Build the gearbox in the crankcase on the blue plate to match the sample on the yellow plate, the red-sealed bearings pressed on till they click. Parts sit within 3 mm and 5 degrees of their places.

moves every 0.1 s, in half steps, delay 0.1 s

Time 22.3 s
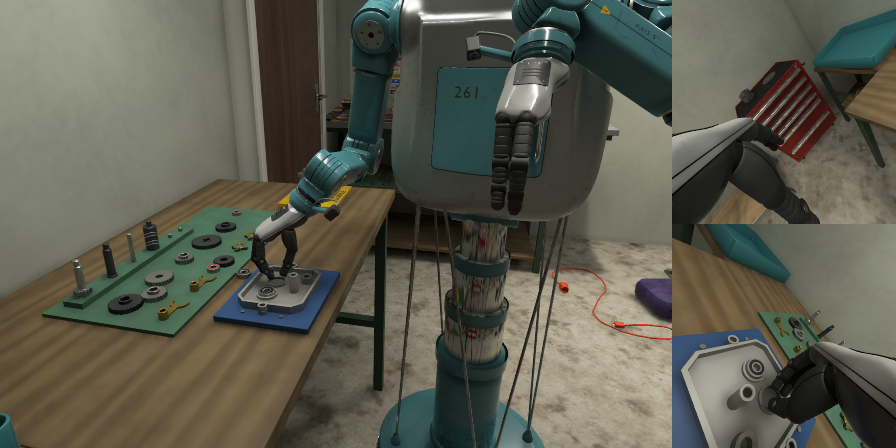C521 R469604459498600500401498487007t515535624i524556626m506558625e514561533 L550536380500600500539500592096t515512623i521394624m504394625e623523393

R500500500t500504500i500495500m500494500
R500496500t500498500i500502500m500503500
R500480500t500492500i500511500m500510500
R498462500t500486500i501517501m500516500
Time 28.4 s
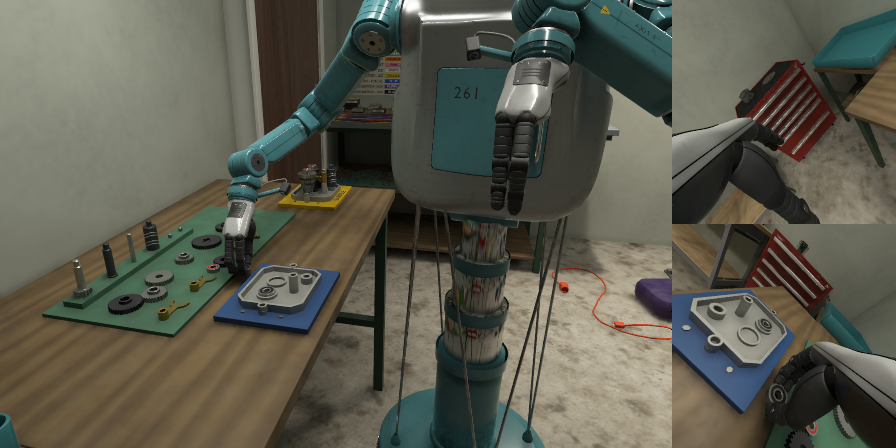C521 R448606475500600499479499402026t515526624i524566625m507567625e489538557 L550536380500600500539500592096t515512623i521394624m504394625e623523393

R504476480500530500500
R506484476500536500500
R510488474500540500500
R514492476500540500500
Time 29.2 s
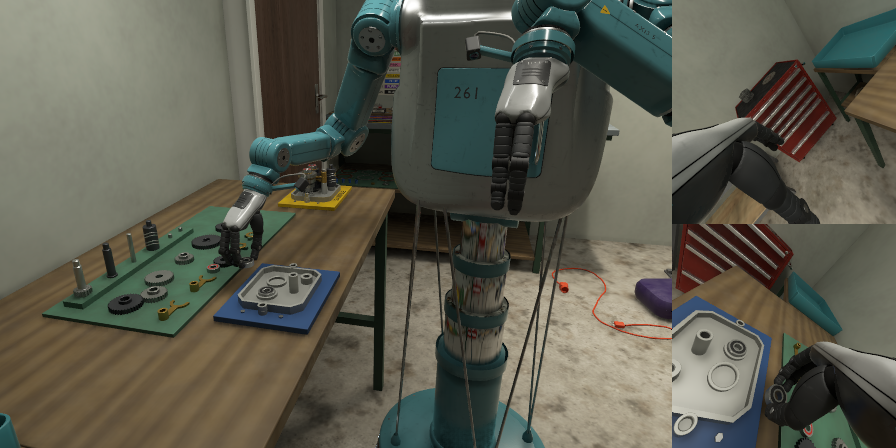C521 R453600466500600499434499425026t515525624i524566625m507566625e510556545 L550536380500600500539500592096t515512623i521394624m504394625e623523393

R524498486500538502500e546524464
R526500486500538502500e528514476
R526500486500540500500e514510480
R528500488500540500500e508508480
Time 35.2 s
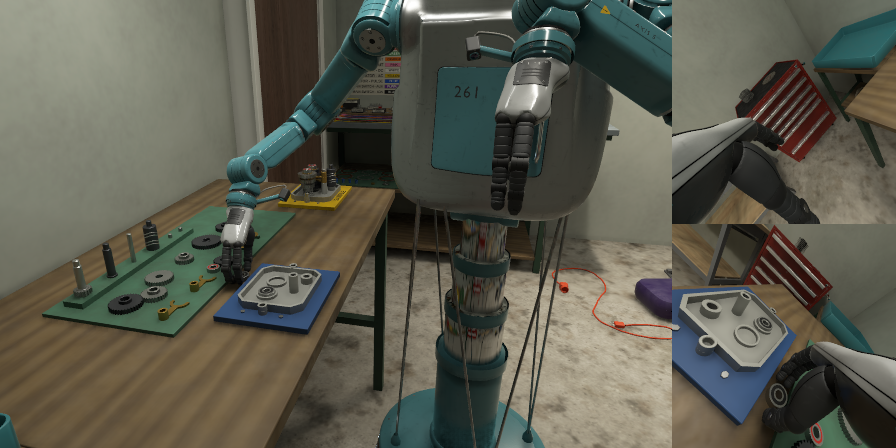C521 R448611472500600499479499402041t515519624i524575625m507575626e486539554 L550536380500600500539500592096t515512623i521394624m504394625e623523393

hold
Rt500505500i500495500m500495500
hold
Rt500505500i500495500m500494500
Rt500504500i500495500m500494500
Rt500504500i500495500m500494500
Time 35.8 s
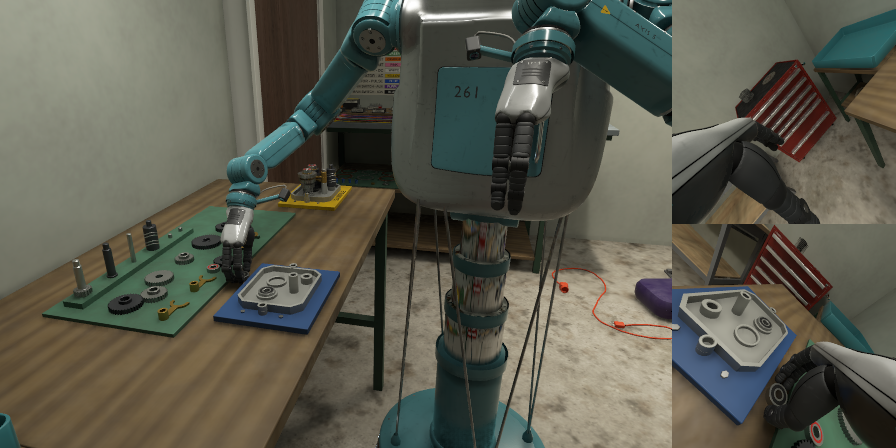C521 R448611472500600499479499402030t516524624i524570625m507569626e486539554 L550536380500600500539500592096t515512623i521394624m504394625e623523393

Rt500504500i500495500m500499500
Rt500501500i500499500m500498499
Rt500505498i499498499m500496498
Rt500509498i499497499m500494498
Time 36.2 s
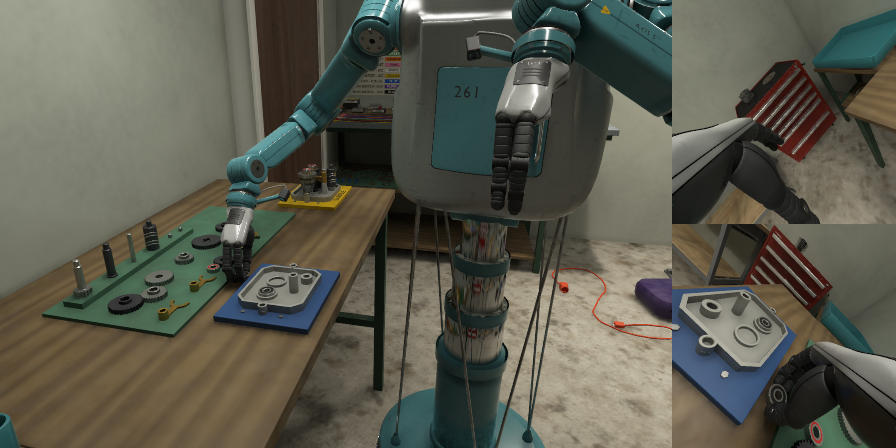C521 R448611472500600499479499402027t516524625i524567626m507567626e486539554 L550536380500600500539500592096t515512623i521394624m504394625e623523393

Rt500511497i499496498
R500498500i500496499
R500492500
R500484500
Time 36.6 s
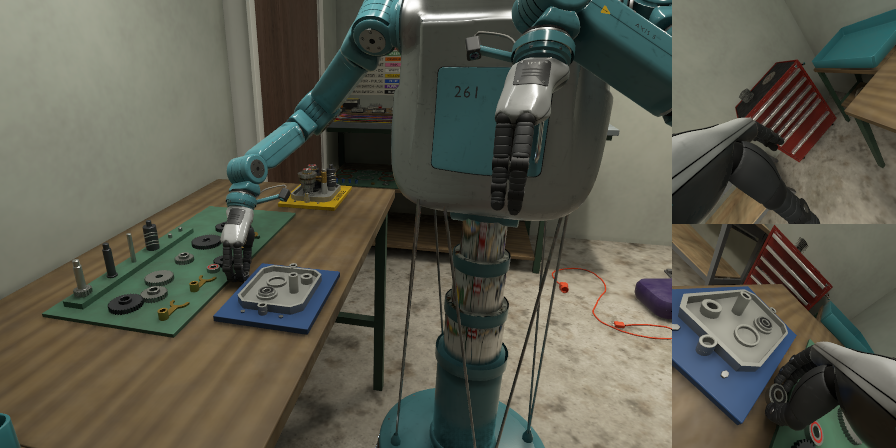C521 R448611472500600499479499402025t516526624i524566625m507567625e486539554 L550536380500600500539500592096t515512623i521394624m504394625e623523393

R500476500t500509498i499495499m499494498
R500478500
R500486500
hold
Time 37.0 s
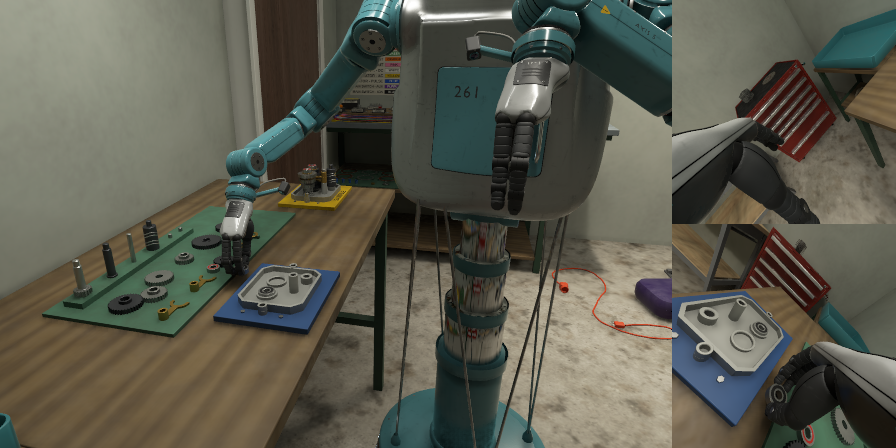C521 R448607472500600499479499402025t516526624i524566625m506566625e486537555 L550536380500600500539500592096t515512623i521394624m504394625e623523393

R500500500
hold
R500498500
R500480500
R500462498500502500500
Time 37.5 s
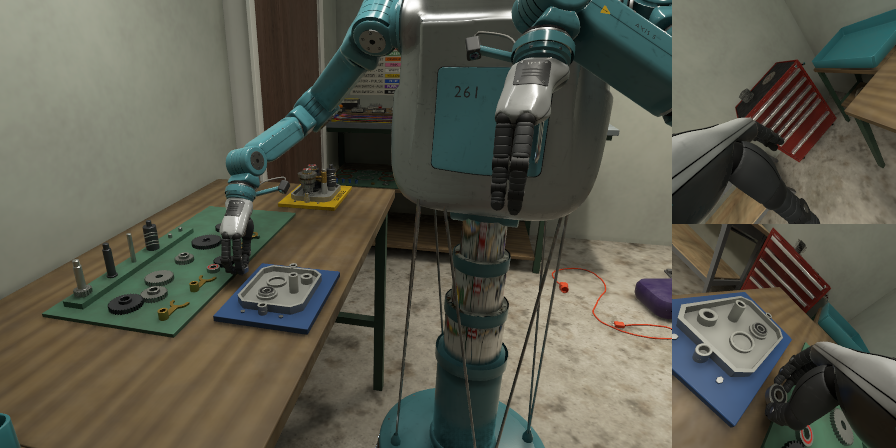C521 R448605472500600499479499402025t516526624i524566625m506566625e486537556 L550536380500600500539500592096t515512623i521394624m504394625e623523393

R502464490500510500500
R504476482500518500500
R506488478500528500500
R508496476500536500500
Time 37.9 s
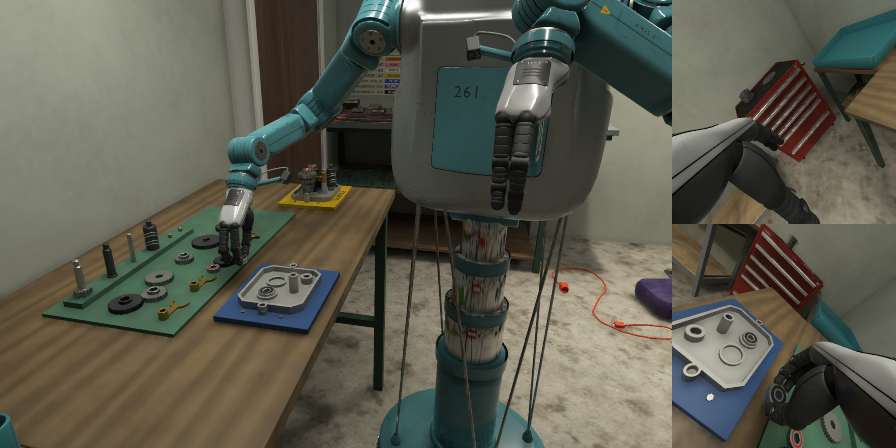C521 R448600469500600499467499406025t516526624i524566625m506566625e489540555 L550536380500600500539500592096t515512623i521394624m504394625e623523393

R516502480500540500500
R520502482500540500500e568558468
R522502486500538500500
R524500486500538502500
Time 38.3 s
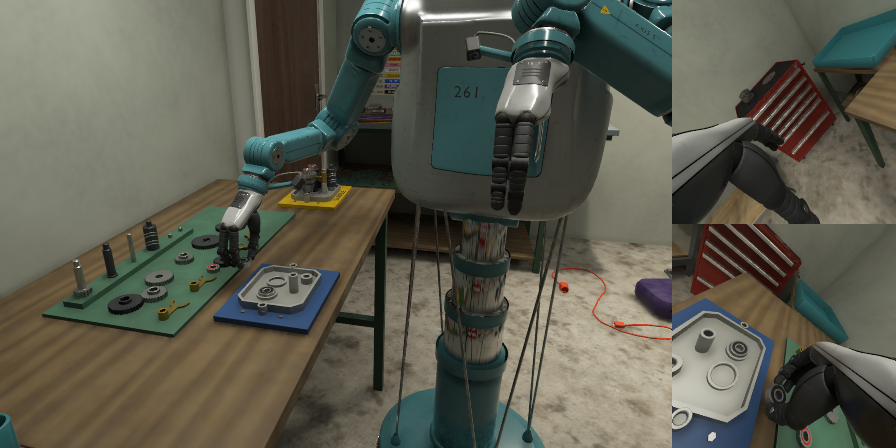C521 R452600466500600499442499419025t516526624i524566625m506566625e502551549 L550536380500600500539500592096t515512623i521394624m504394625e623523393

R524500488500538502500
R524500488500540500500
R524502490500540500500e546524466
R526500488500538500500e526514478
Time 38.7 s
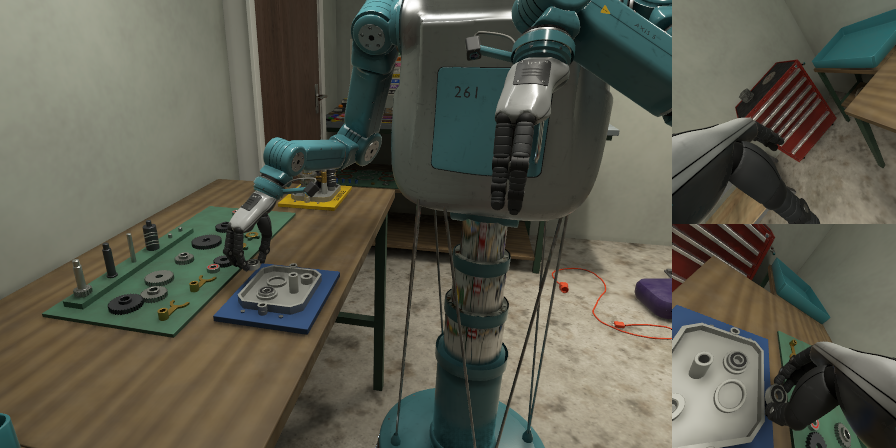C521 R457600463499600499421499439025t516526624i524566625m506566625e514558541 L550536380500600500539500592096t515512623i521394624m504394625e623523393

R524500490502538500500e512510482
R524500490500538500500e508510482
R526502490500538500500e502508482
R526502490500540500500e498508478
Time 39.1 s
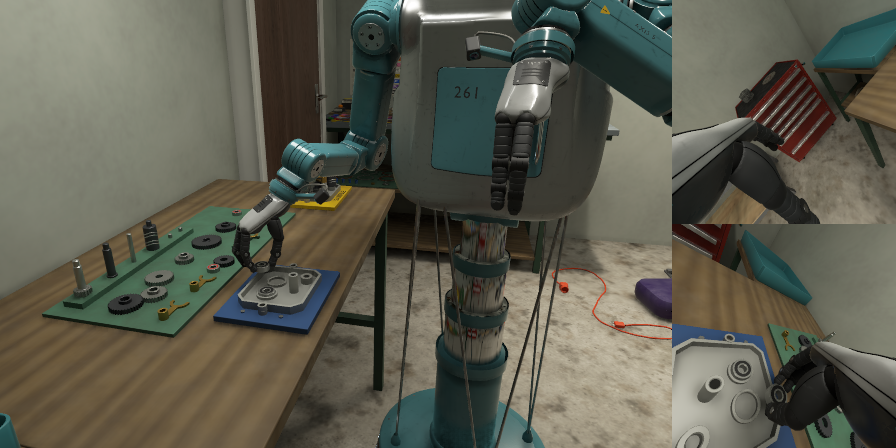C521 R462601461499600499407499462025t516526624i524566625m506566625e516560537 L550536380500600500539500592096t515512623i521394624m504394625e623523393

R524502490500540500500e492508474
R522506490500536500500e488508476 L500500500
R520514492500524500500e484504486
R518524494e492500496
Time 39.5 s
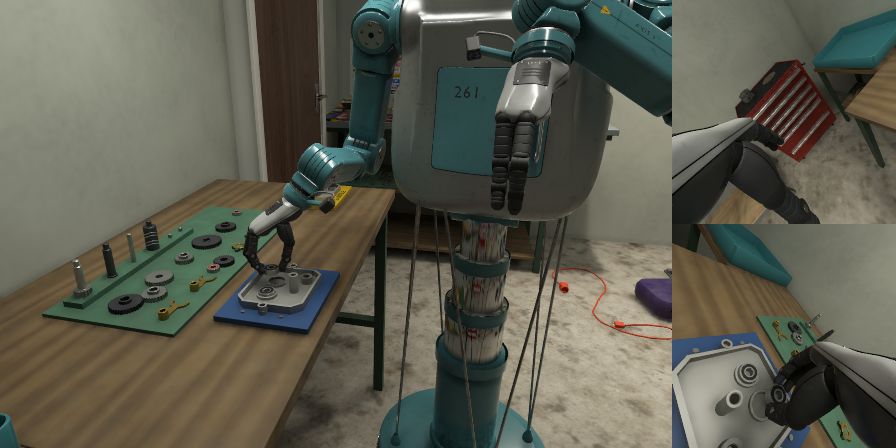C521 R467602459498600499401498486025t516526624i524566625m506566625e514562533 L550536379500600500539500592096t515512623i521394624m504394625e623523393

R512518498
hold
R500500500
hold
hold
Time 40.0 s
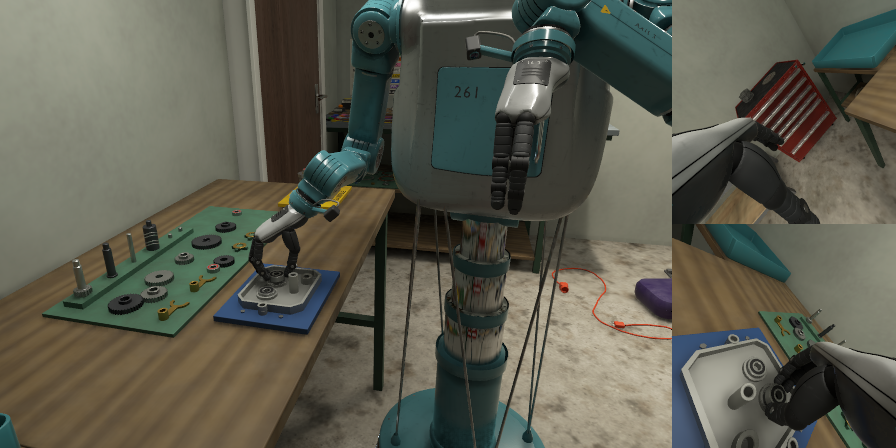C521 R468604459499600499401499487025t516526624i524566625m506566625e514561533 L550536380500600500539500592096t515512623i521394624m504394625e623523393

R500502500
R500504498
R500506498
R500508498
R500506500
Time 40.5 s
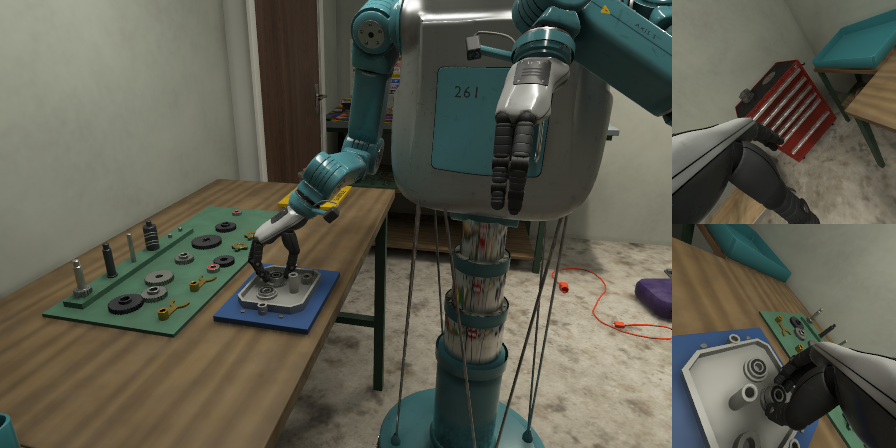C521 R468605459499600499401498487025t516526624i524566625m506566625e514561533 L550536380500600500539500592096t515512623i521394624m504394625e623523393

hold
hold
Rt500505499i500498499m500498499
Rt500501500i500501500m500500501
R500502500502498500500t500499500m500501500
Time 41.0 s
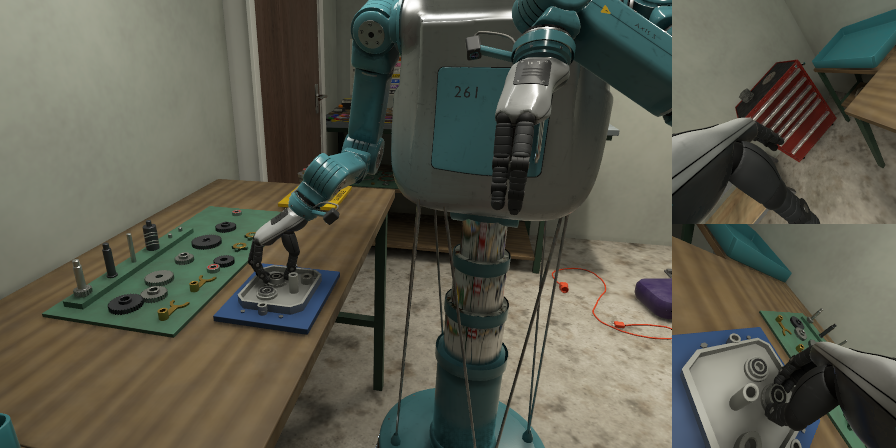C521 R468606459498600499401498487026t515525624i524566625m506566625e515561533 L550536380500600500539500592096t515512623i521394624m504394625e623523393

R498500500t500499500i500502500m500502500
R492484502t500498500i500502500m500503500
R480468506t500497500i500503500m500504500
R448470510t500498500i500504500m500504500
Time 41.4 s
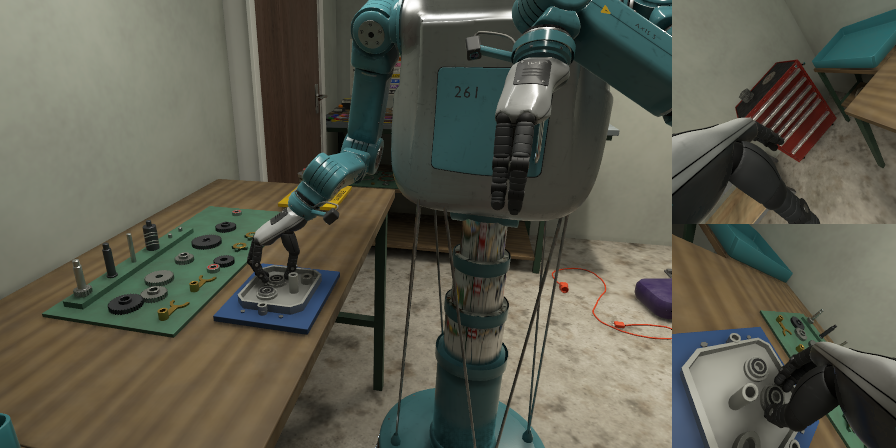C521 R467604459498600500401498486030t515523624i524568625m506569625e513561533 L550536380500600500539500592096t515512623i521394624m504394625e623523393

R418482512500498500500
R400484506e434488496
R394480496498498500500
R394476488500498500500
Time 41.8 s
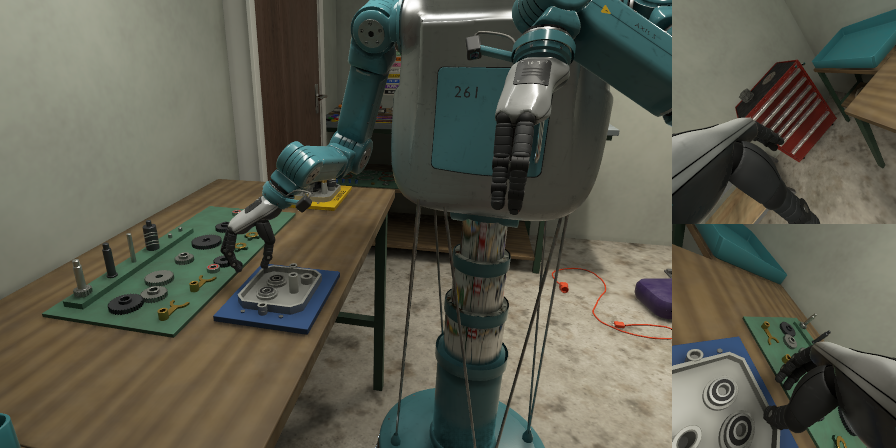C521 R450599460498600500401498485035t515522624i524572625m506572625e501559532 L550536380500600500539500592096t515512623i521394624m504394625e623523393

R396474484500498500500
R396474482500498500500
R396474482
R396474482500498502500
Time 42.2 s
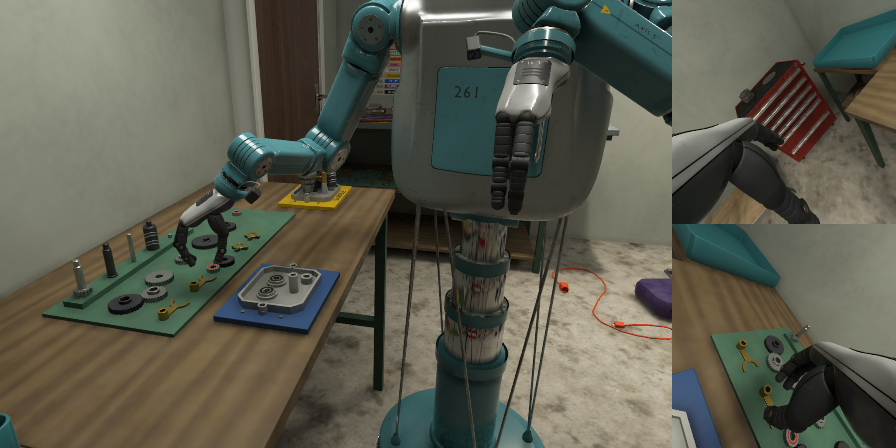C521 R428594457499600500401499484035t515522624i524572625m506572625e487556524 L550536380500600500539500592096t515512623i521394624m504394625e623523393

R398474484
R398474484498498502500
R396474482
R396476482500498500500
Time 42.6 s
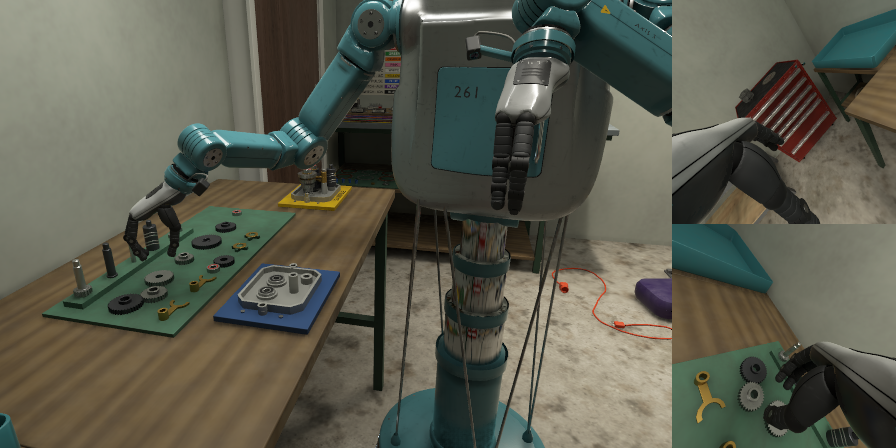C521 R407589453499600500402499482035t515522624i524572625m506572625e475549514 L550536380500600500539500592096t515512623i521394624m504394625e623523393

R396480482
R400488484500498502500
R406494484
R424500486500498502500
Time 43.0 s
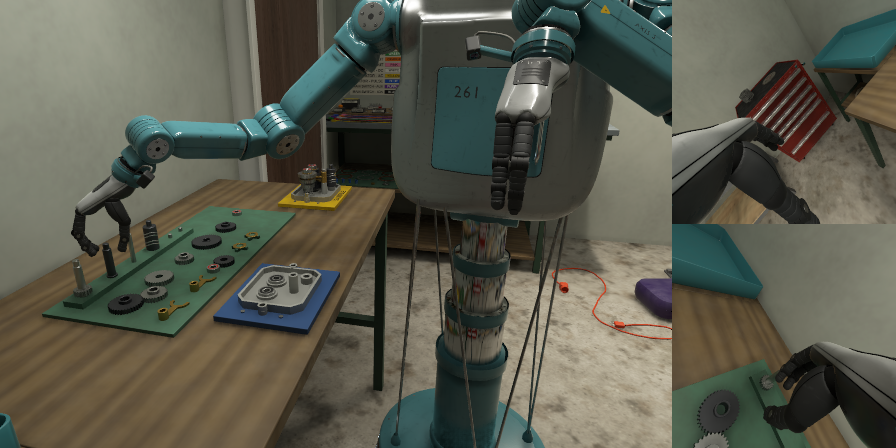C521 R386585450499600500402499481035t515522624i524572625m506572625e464539501 L550536380500600500539500592096t515512623i521394624m504394625e623523393

R442500490500498502500
R470502494
hold
R500500498
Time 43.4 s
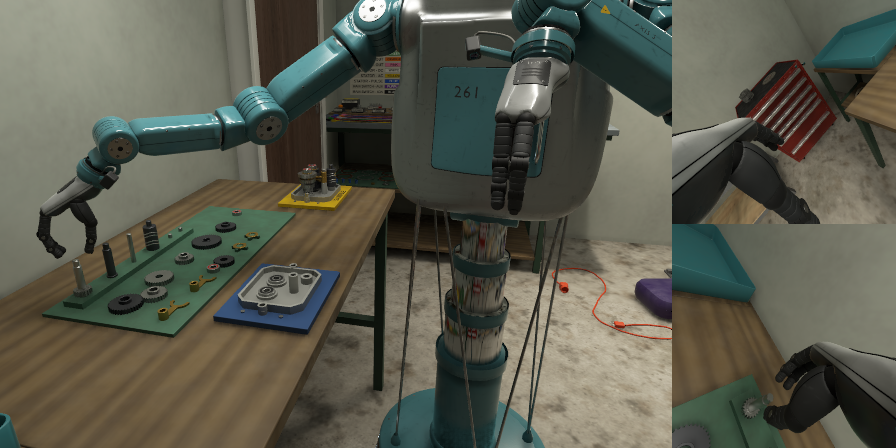C521 R376585448499600500402499480035t515522624i524572625m506572625e460532494 L550536379500600500539500592096t515512623i521394624m504394625e623523393

hold
hold
hold
R500516500t500503500i500498500m501498500
R500530500t500505500i500496500m501495500
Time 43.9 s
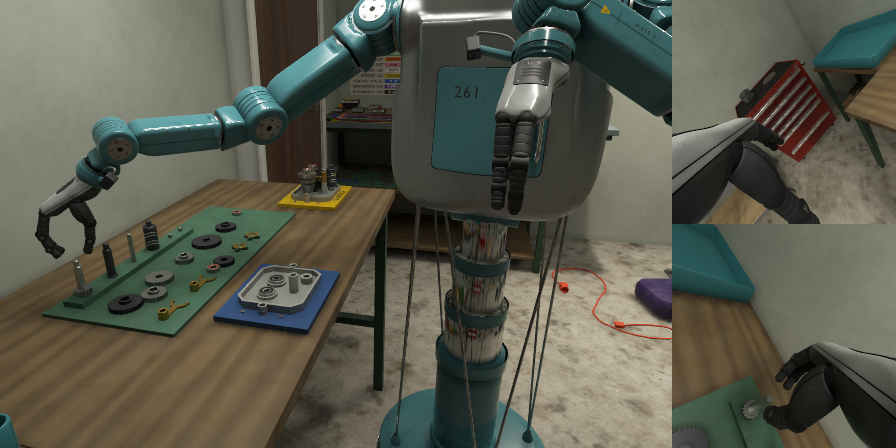C521 R376585448499600500402499480035t515522624i524572625m506572625e460532494 L550536380500600500539500592096t515512623i521394624m504394625e623523393

R502536500i500496500
R502534500t500504500i500499500m500499500
R500532500t501515497i499494499m499494498
R500530500t500502500i500499500m499498500
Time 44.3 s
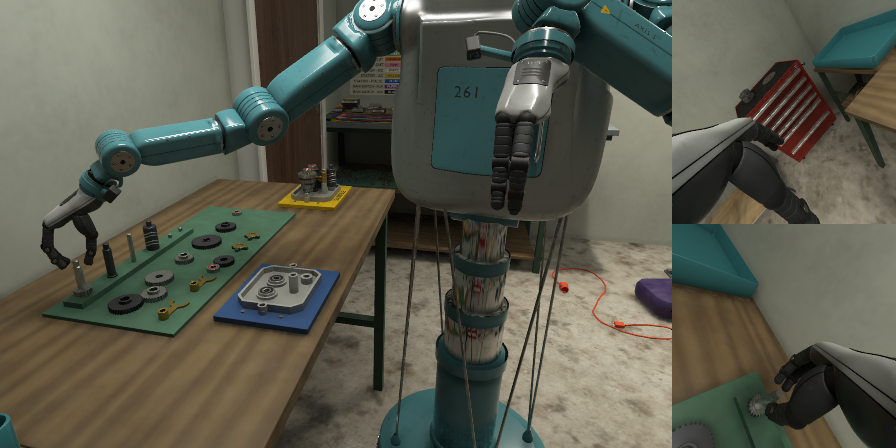C521 R376593448499600500402499480025t515528624i524568625m507568625e461532491 L550536380500600500539500592096t515512623i521394624m504394625e623523393

R500518500t501509497i499494499m500494498
R500508500t499493501i500502501m500502501
Rt499493501
hold
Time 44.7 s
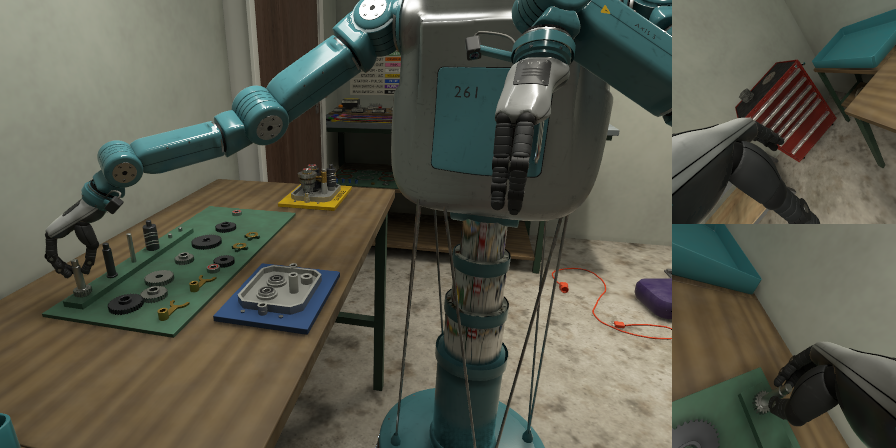C521 R376596448499600500402499480018t516532623i523565625m506564624e461532490 L550536380500600500539500592096t515512623i521394624m504394625e623523393

Rt500497501
Rt500504500i500495500m500496500
Rt500505500
Rt500505500i500494500m500495500
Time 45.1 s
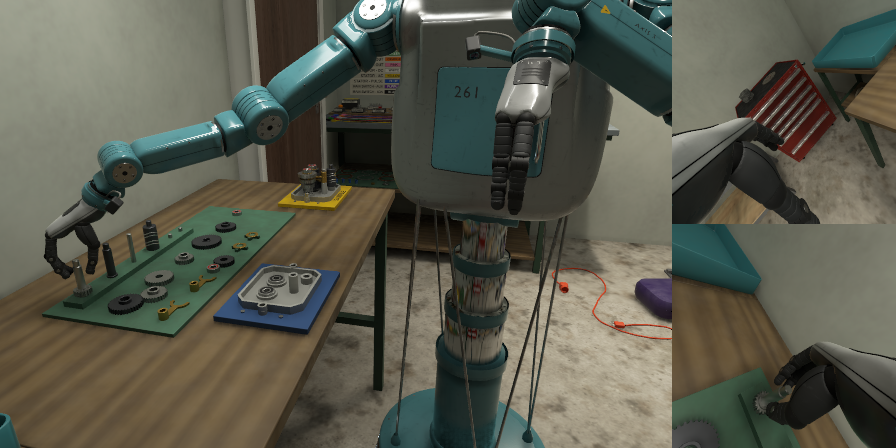C521 R376596448499600500402499480020t515529624i524564626m506564625e461532490 L550536380500600500539500592096t515512623i521394624m504394625e623523393

Rt500504500i500494500m500495500
Rt500504500i500494500m500495500
Rt500504500i500494500m500495500
Rt500499500i500499499m500495500
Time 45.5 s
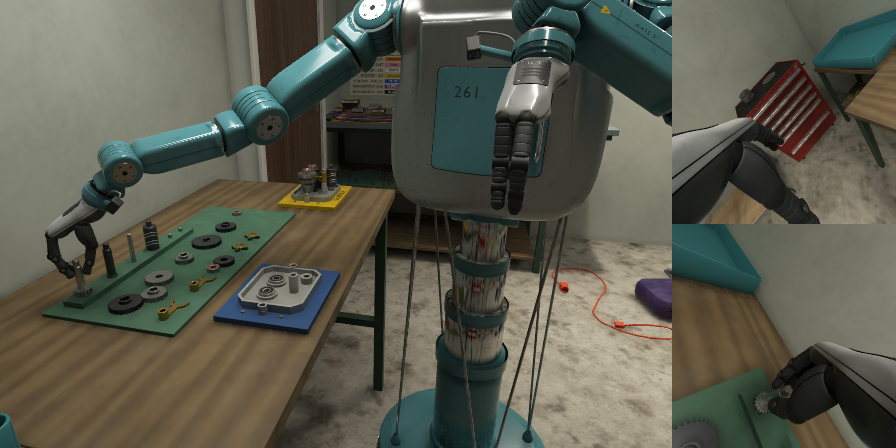C521 R376596448499600500402499480010t515533624i524558626m506558625e461532490 L550536380500600500539500592096t515512623i521394624m504394625e623523393

Rt500502499i500497499m500499499
Rt501507498i499496499m500499499
Rt501508498i499496499
R500488500m500498499
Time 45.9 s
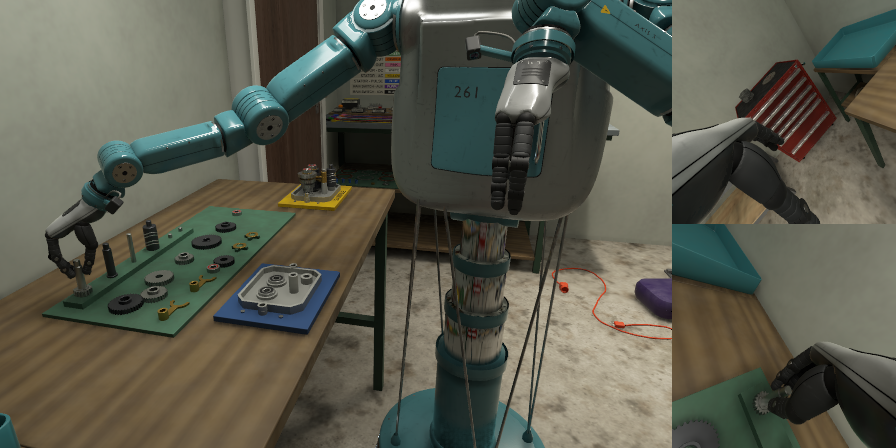C521 R376596448499600500402499480008t515534624i524557626m506557625e461532490 L550536380500600500539500592096t515512623i521394624m504394625e623523393

R500470500i499496498
R516460502t501507498m500497498
R546464502
R576478502t501508498i499496499
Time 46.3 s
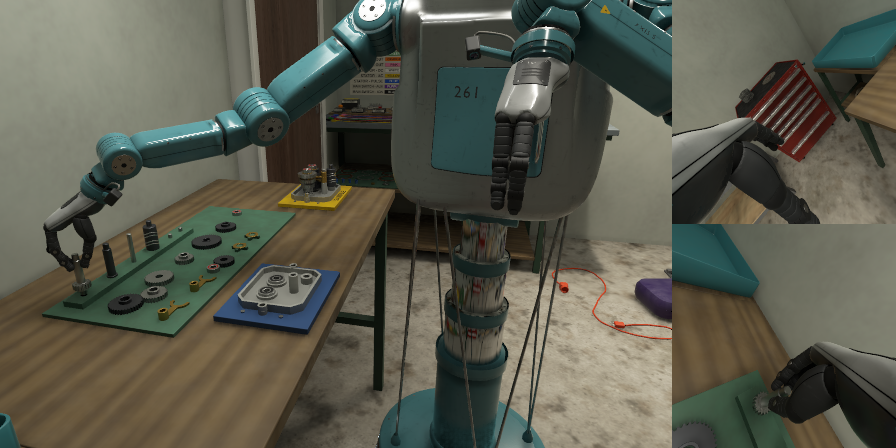C521 R377591448498600500402499480007t515534624i524556625m506557625e462534493 L550536379500600500539500592096t515512623i521394624m504394625e623523393

R600490504500502500500t501509498i499495499m500496499e540556574
R612498504500504500500
R616502504500504498500
R616502502m500495498
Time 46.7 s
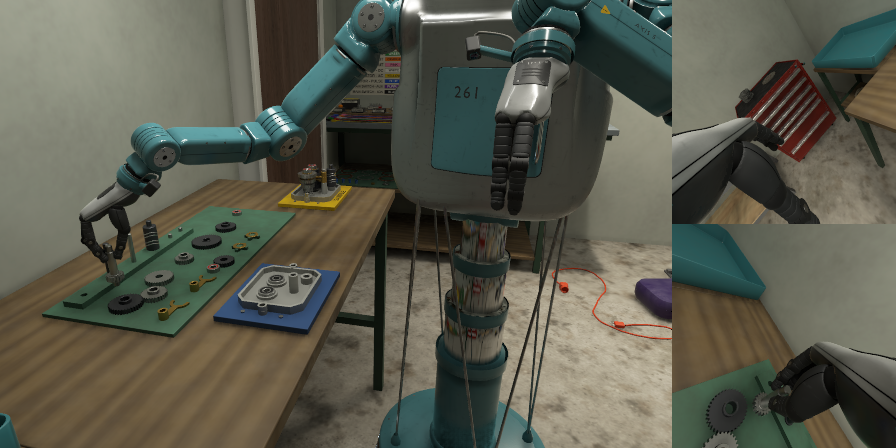C521 R399588449497600500402497482007t515535624i524556626m506557625e472548511 L550536380500600500539500592096t515512623i521394624m504394625e623523393

R616502502500504498500
R616502504
R616502504500504498500
R612500502
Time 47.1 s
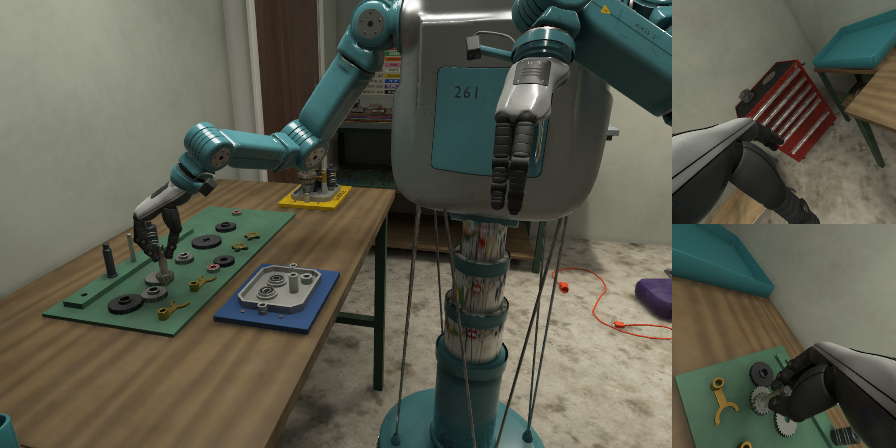C521 R422589450498600500401498484007t515535624i524556626m507557625e484555518 L550536380500600500539500592096t515512623i521394624m504394625e623523393

R610500502500504498500e548522520
R596502502
R576502502
R548500500
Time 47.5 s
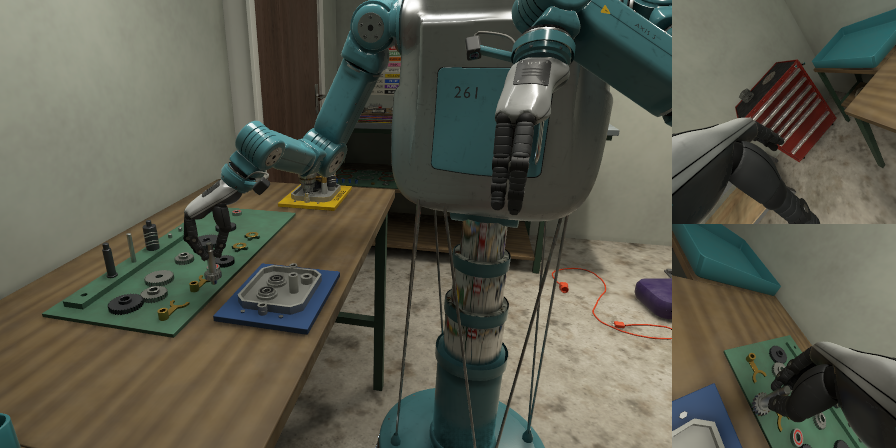C521 R443589451498600499401498486007t515535624i524556626m507557625e493559522 L550536380500600500539500592096t515512623i521394624m504394625e623523393

R522500500
R506500500
hold
hold
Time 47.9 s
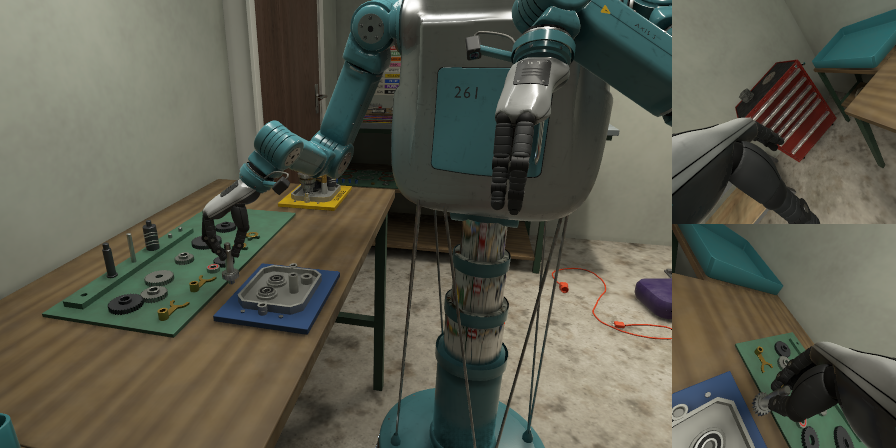C521 R448589451499600499401498486007t515535624i524556626m507557625e494560522 L550536380500600500539500592096t515512623i521394624m504394625e623523393

R520500494
R542500490
R558500486
R564502486
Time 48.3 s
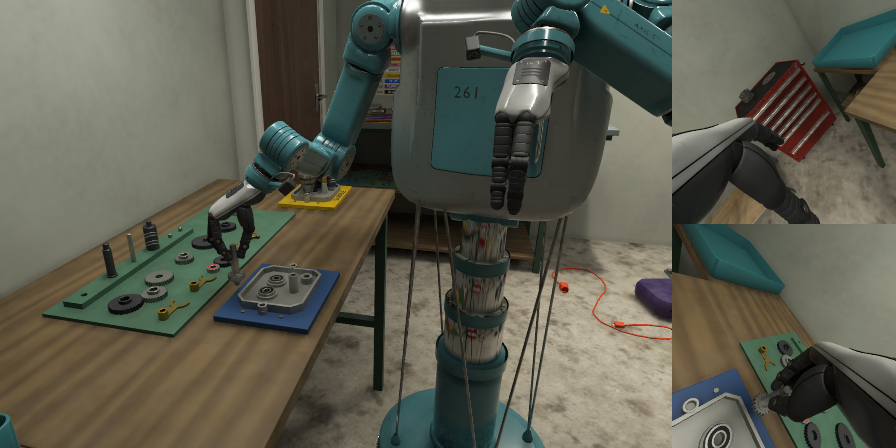C521 R453589449499600499401499486007t515535624i524556626m507557625e498561521 L550536380500600500539500592096t515512623i521394624m504394625e623523393

R560502486498502500500
R548502490
R528506494
R512510498
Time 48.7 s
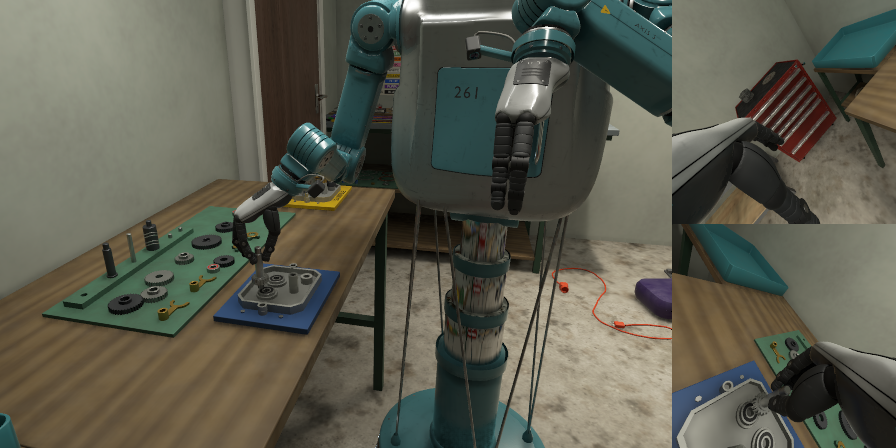C521 R465590447498600498401498487007t515535624i524556626m507557625e504563520 L550536380500600500539500592096t515512623i521394624m504394625e623523393

R502510500
R500508500e494498506
R500506500
R500506500
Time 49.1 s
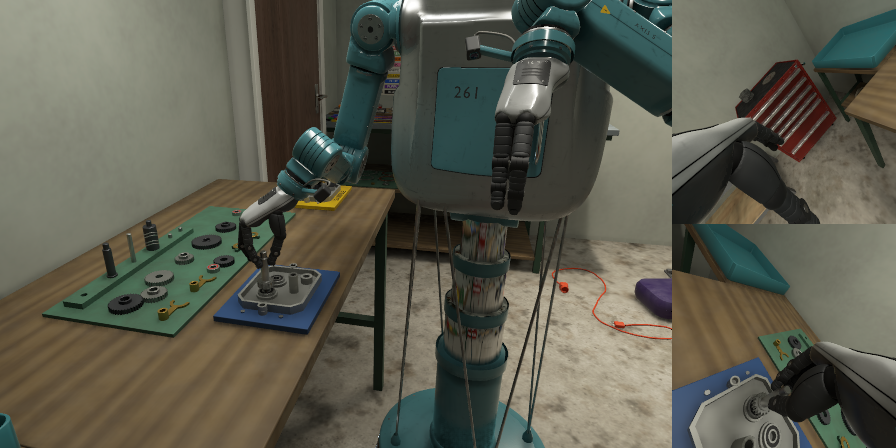C521 R465592447499600499401498487007t515535624i524556626m507557625e503563521 L550536380500600500539500592096t515512623i521394624m504394625e623523393

R500508500
R500510500
hold
R500504500
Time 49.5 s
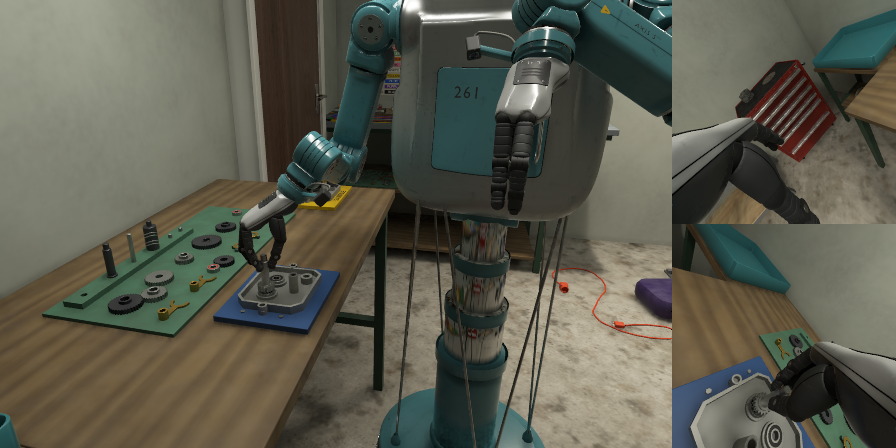C521 R465593447498600499401498487007t515535624i524556626m507557625e504563521 L550536380500600500539500592096t515512623i521394624m504394625e623523393

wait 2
R500504500500498500500t500507498i499497499m500497498
Rt500502499i500499499m500499499
Rt500499500i500501500m500501500
R500500500t500499500i500501500m500501500
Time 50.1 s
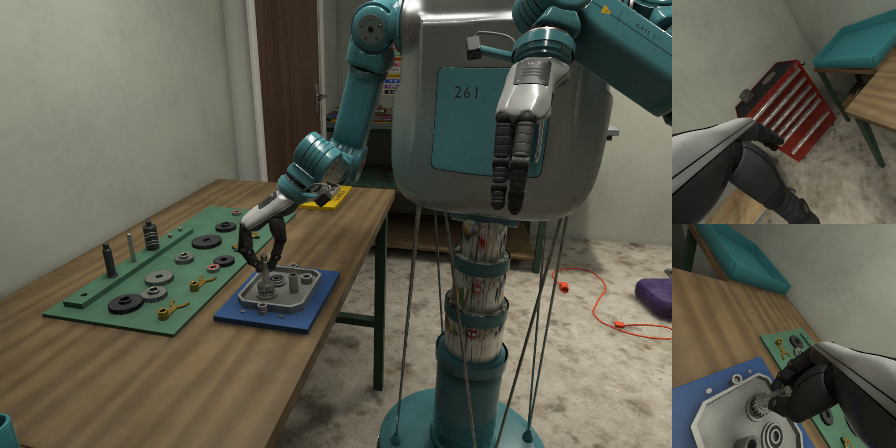C521 R465593447498600498401498486008t515533624i524557626m507557625e503563522 L550536380500600500539500592096t515512623i521394624m504394625e623523393

R500480500500498500500t500499500i500502500m500502500
R496458502t500498500i500503500m500503500
R480450506t500495500i500507500m500506500
R458456510t500492500i500510500m500508500
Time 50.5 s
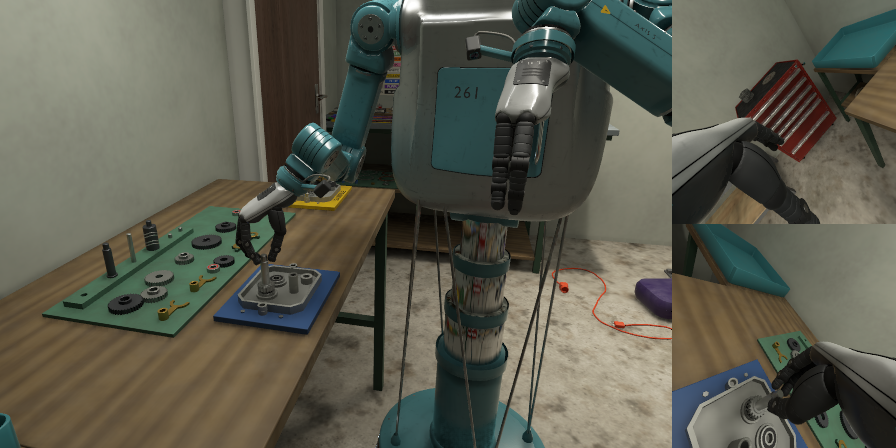C521 R465588447498600498401498485013t515532625i524559626m507560625e503563521 L550536380500600500539500592096t515512623i521394624m504394625e623523393

R428474518t500495500i500507500
R408490524502502500500t500498500
R398500526e452478514
R396502524
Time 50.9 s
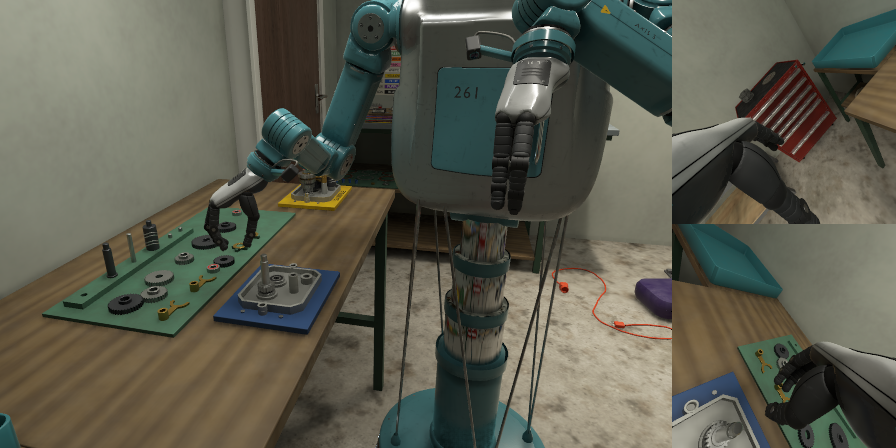C521 R446584452499600499401499486027t515526625i524567626m507567625e493559522 L550536380500600500539500592096t515512623i521394624m504394625e623523393

R396502526
R398502526
R398502526
R396504524
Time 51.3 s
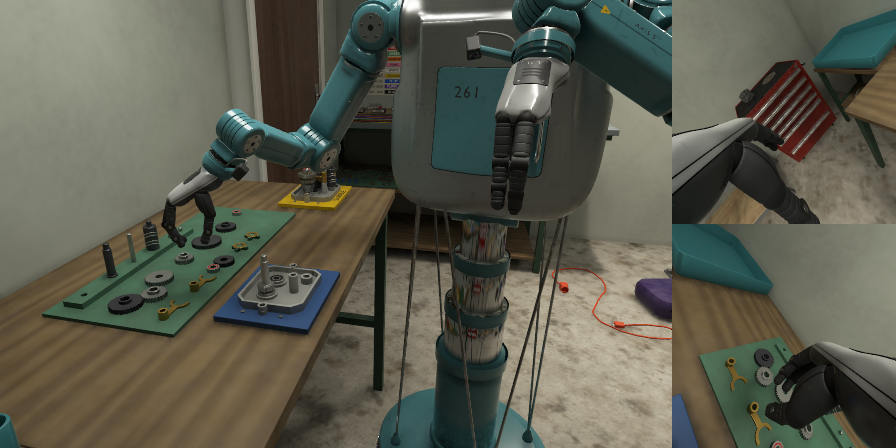C521 R425584457499600499401499486027t515526625i524567626m507568625e484554523 L550536380500600500539500592096t515512623i521394624m504394625e623523393

R396504526
R398502526
R398502526502502502500
R398502524
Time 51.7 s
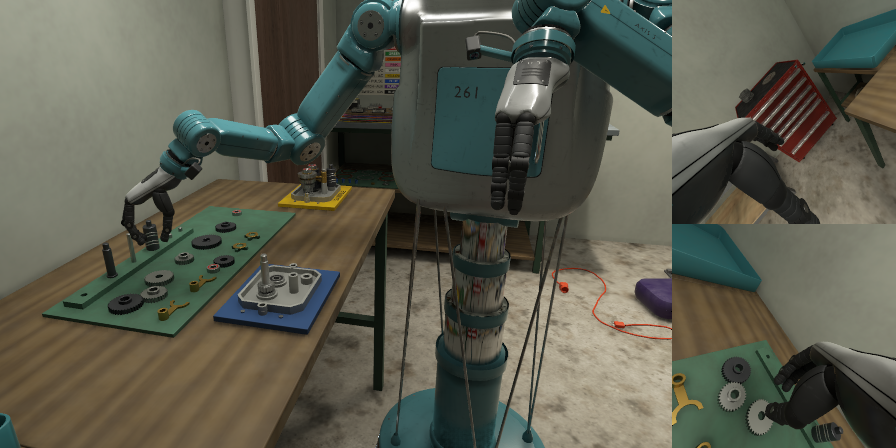C521 R403585462499600500401499487027t515526625i524567626m507568625e475549521 L550536380500600500539500592096t515512623i521394624m504394625e623523393

R402502524
R410502522
R426502518
R446502514
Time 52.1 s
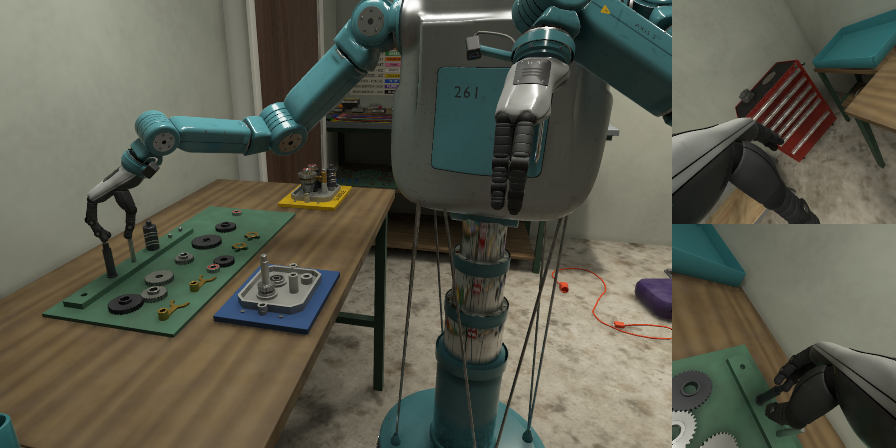C521 R385585466499600500401499487027t515526625i524567626m507568625e467542515 L550536380500600500539500592096t515512623i521394624m504394625e623523393

R472502506
R490502502
hold
hold
hold
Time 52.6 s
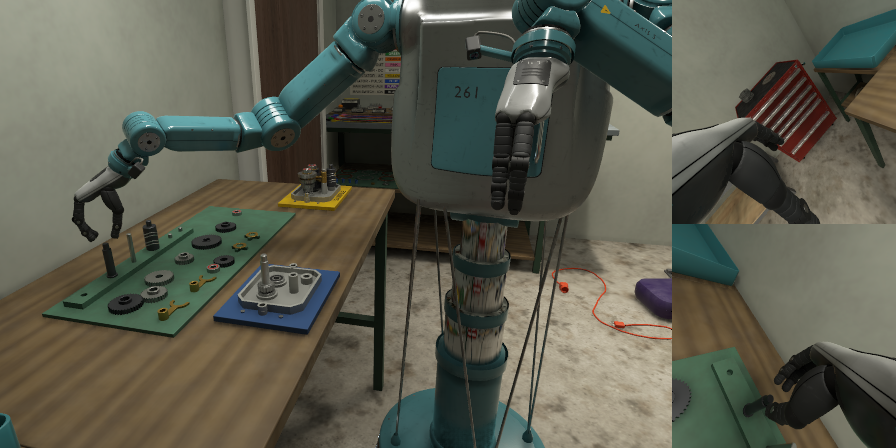C521 R381585467498600500401498487027t515526625i524567626m507568625e465540514 L550536380500600500539500592096t515512623i521394624m504394625e623523393

hold
R500514500
R500528500500500498500
R500536500
R500534500
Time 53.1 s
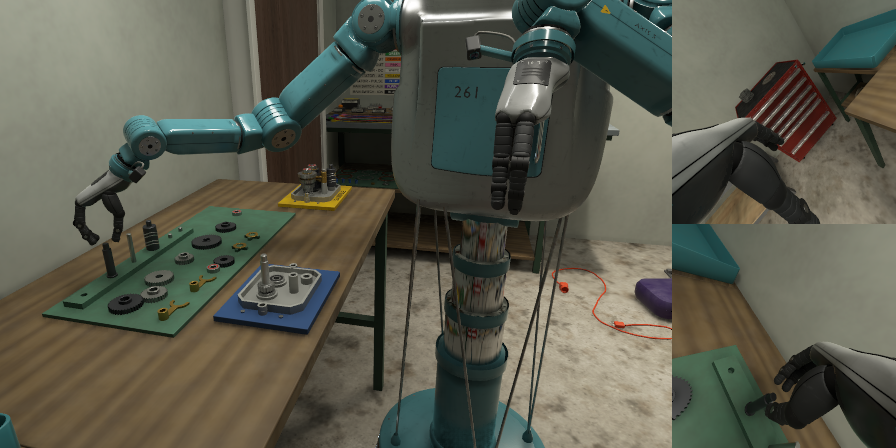C521 R381589467499600500401499487027t515526625i524567626m507568625e465541513 L550536380500600500539500592096t515512623i521394624m504394625e623523393

R500532500
R500528500
R500518500
hold
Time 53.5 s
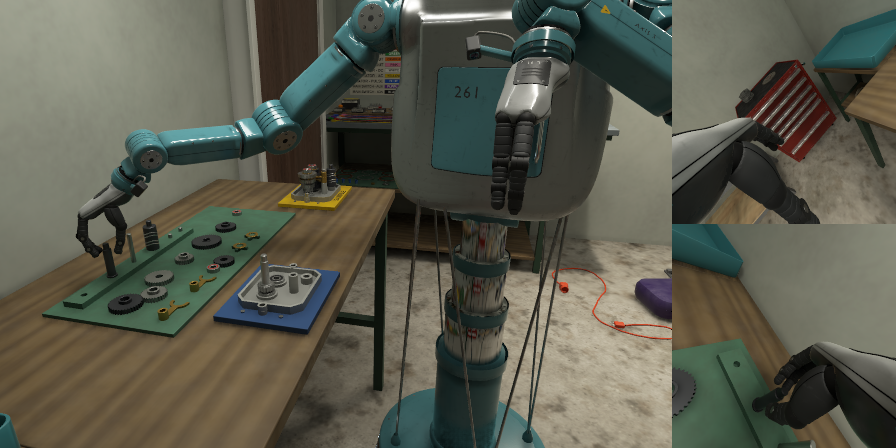C521 R381595467499600500401499487027t515526625i524567626m507568625e466542511 L550536380500600500539500592096t515512623i521394624m504394625e623523393

hold
hold
Rt500507500i500494500m500495501
hold
Rt500506500i500493500m500495500
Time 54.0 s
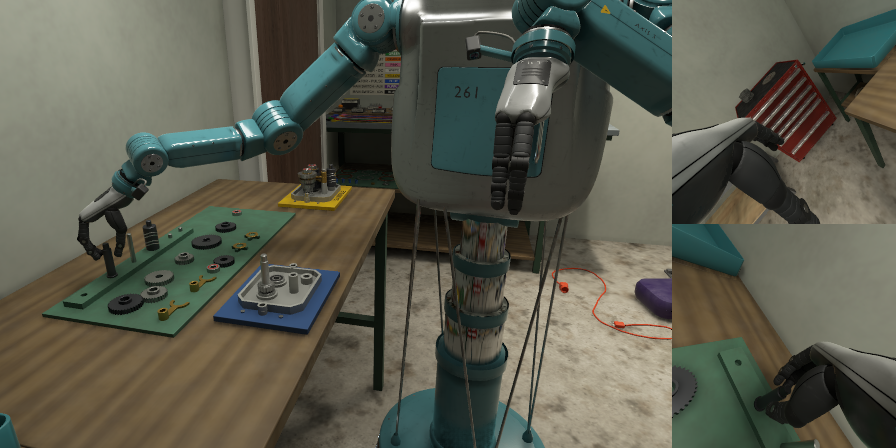C521 R381596467499600500401499487020t515529625i524564626m507565626e466542511 L550536380500600500539500592096t515512623i521394624m504394625e623523393

Rt500505500i500493500m500493500
Rt500505500i500493500
Rt500500499i500498499m500494499
Rt500505498i499497498m500498498
